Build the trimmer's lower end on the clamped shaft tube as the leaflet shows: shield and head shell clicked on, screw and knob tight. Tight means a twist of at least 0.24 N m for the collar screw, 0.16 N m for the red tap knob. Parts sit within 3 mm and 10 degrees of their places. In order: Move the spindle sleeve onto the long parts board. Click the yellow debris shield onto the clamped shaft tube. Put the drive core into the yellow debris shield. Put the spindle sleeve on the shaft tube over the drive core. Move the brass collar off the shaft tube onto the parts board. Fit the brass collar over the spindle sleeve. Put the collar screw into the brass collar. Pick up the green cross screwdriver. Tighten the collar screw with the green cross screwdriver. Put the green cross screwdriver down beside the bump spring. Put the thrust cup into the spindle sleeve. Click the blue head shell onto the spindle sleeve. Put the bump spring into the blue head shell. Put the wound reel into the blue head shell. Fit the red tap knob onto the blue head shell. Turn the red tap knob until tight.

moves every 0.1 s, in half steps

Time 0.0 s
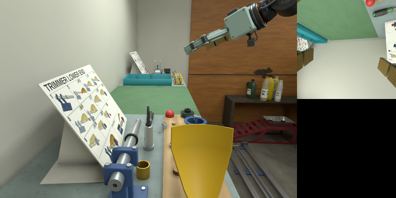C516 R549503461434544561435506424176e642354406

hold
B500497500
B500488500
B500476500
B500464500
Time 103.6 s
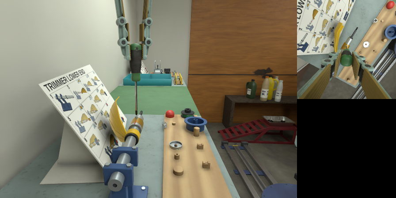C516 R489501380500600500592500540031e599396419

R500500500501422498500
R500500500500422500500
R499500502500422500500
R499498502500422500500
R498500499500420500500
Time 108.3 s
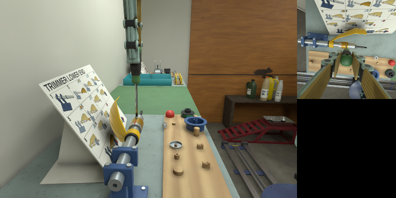C516 R488503380500600501519499598031e598397418

R500508500500578500500
R500508500499578502500
R497508501498578499500
R498508499498578499500
R500508500499578502500
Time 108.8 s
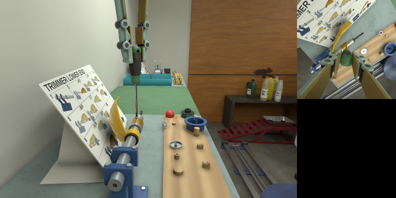C516 R488503380501600500581499559031e597398418

R501508498501580503500
R500508500500580500500
R497508501498578499500
R499508502499578502500
R500508500499572502500
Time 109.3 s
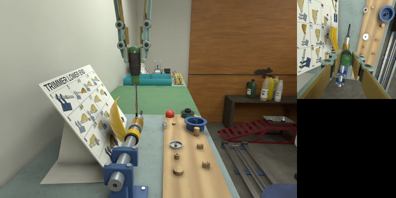C516 R489503380500600500599499488031e598397419

R498508499502552501500
R498508499500534500500
R500508500500528500500
R500508500499526502500
R500508500501526503500
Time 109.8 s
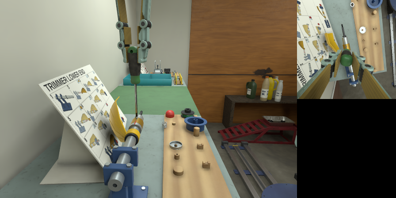C516 R489503380500600500591499459031e598397419

R498508499502526501500
R498508499500526500500
R500508500499526502500
R500508500499526502500
R498508499500526500500
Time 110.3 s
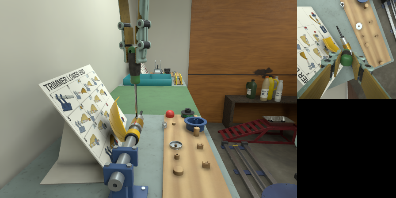C516 R489503380500600500578500438031e598397419

R498508499500526500500
R500508500500526500500
R500508500500528500500
R500508500500528500500
R500508500502526501500
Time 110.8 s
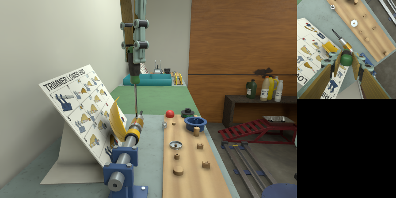C516 R489503380500600500560499420031e598397419

R500508500502516501500
R500508500500506500500
hold
hold
R498498499
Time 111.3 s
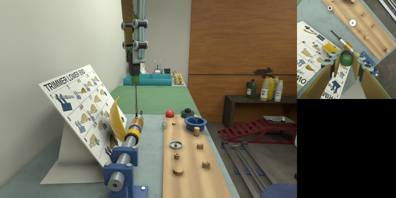C516 R489503380500600500554499416031e598397419

R500488500502494501500
R500488500500466500500
R500492500499436502500
R497500501500422500500
R500498500500420500500
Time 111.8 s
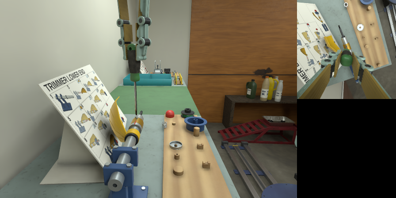C516 R489501380500600500583500445031e598397419

R500500500500422500500
R502500501500422500500
R500500500500422500500
R500500500500422500500
R500500500500420500500
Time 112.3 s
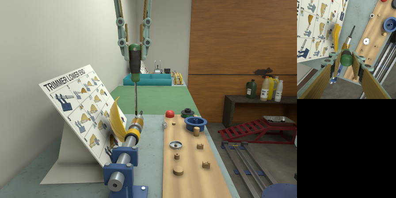C516 R489502380500600500597500525031e598397419

R500500500500420500500
R498500499500422500500
R500500500500422500500
R500498500500420500500
R500498500500420500500
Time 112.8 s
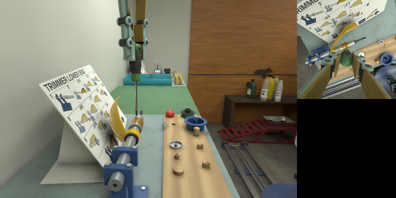C516 R488501380500600500551500586031e598397419

R500500500500422500500
R500500500500422500500
R500498500500420500500
R500500500500420500500
R500500500500422500500
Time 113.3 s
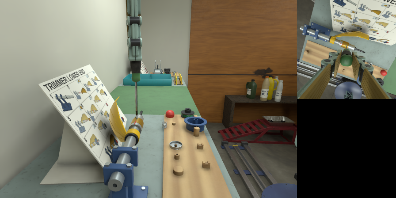C516 R488502380500600500484500599031e598397419

R500500500500422500500
R500498500500420500500
R500500500500420500500
R500500500500422500500
R500500500500422500500
